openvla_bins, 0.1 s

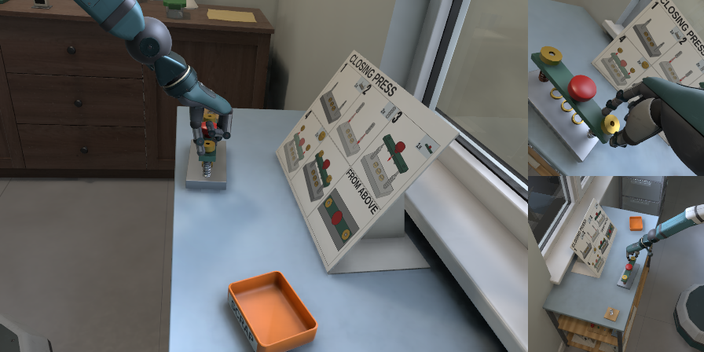R -110 -64 873, -10 85 51, 95 -6 29, 9, tips -3 27 124, 32 59 126, 7 44 71. Camera 502, 10 -85 -51

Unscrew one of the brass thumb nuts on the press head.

128 128 128 128 128 128 53 133 126 128 123 129 128 128 128 128
